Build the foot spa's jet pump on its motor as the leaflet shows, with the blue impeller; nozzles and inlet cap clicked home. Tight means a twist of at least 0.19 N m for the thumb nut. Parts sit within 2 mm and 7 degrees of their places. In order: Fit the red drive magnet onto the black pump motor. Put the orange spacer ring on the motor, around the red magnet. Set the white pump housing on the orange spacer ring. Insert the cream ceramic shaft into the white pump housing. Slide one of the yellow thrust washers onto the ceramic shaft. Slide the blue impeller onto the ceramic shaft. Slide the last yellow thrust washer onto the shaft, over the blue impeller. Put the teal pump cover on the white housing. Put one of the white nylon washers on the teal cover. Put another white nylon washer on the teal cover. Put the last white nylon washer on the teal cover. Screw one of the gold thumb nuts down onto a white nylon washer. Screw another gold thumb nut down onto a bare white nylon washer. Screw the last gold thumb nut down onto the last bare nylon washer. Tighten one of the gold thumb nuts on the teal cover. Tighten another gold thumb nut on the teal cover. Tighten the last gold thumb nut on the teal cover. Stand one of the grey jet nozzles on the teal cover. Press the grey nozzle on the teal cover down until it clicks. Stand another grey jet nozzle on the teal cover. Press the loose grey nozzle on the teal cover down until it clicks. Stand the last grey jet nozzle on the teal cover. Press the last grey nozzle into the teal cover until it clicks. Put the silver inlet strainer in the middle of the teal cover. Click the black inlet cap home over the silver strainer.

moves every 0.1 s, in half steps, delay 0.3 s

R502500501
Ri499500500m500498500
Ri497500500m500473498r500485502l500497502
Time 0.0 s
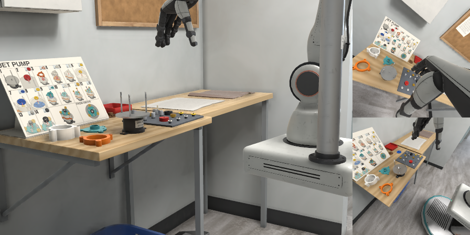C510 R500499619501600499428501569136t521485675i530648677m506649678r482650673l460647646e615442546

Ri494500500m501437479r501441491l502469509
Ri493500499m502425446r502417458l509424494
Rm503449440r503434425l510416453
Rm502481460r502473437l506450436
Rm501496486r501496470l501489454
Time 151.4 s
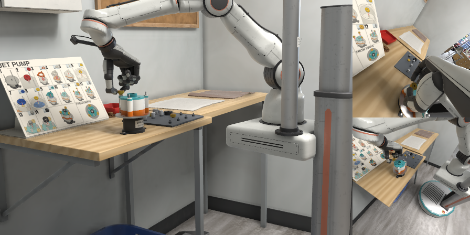C510 R446545634502600502548497588011t525544654i525590657m509562606r486557594l470556584e534467621

R526498483
R525498503i500496498
R523498526
R504498529
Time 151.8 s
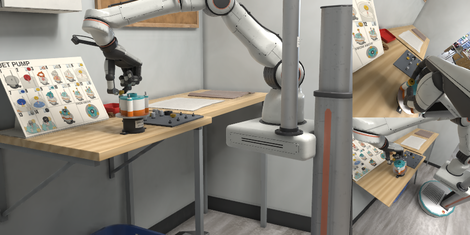C510 R450546631502600502548498588013t525543654i525593658m509562605r486557594l470556584e537464620

R486498516i500500501
R479500517t501502500i500501501
R479500517
R479498497t502504500
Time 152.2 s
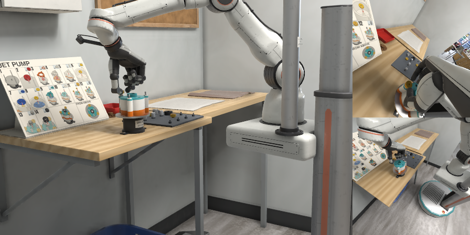C510 R451546635502600502548498588014t523541655i525590656m509562605r486557594l470556584e538463622

R481498474t502505499
R500498471t501502499
R520500485t500499500
R529500485i500497499
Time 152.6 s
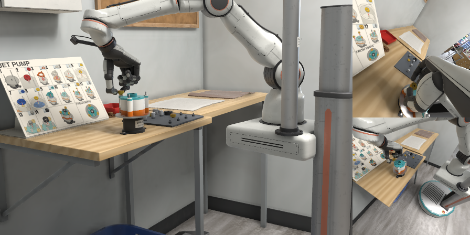C510 R446546634502600502548497588011t525544655i525591657m509562605r486557594l470556584e534467621

R527498484
R527498504i500496499
R523498526i500496499
R504498529
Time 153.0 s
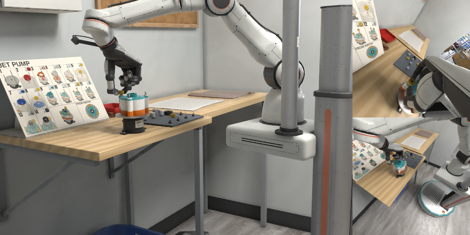C510 R450546631502600502548498588013t525543655i524593657m509562605r486557594l470556584e537464620

R485498517i500500499
R477498516t501502499i500501500
R479498517t502503499
R479498497t502504499
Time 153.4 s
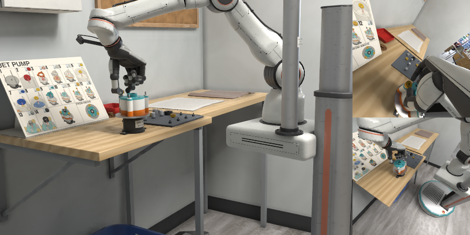C510 R451546635502600502548498588014t523540655i525590656m509562605r486557594l470556584e538463622

R483500474t502505498
R500500471t501502499
R520498485t500499500
R529498485
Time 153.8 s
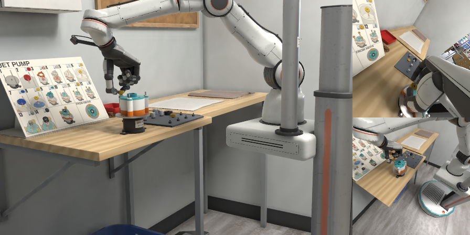C510 R446546634502600502548497588011t525543654i525591656m509562605r486557594l470556584e534467621

R528498482i500497499
R525498503i500496499
R523498526
R504498529
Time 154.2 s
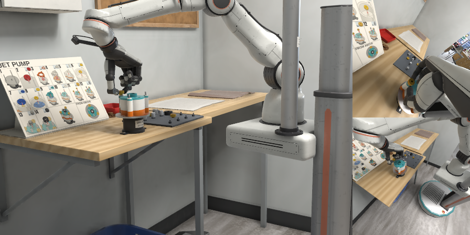C510 R450546631502600502548498588014t525543654i524593657m509562605r486557594l470556584e537464620

R485498517i499500500
R479498517t501502500i500501500
R479498517
R479498497t502504499
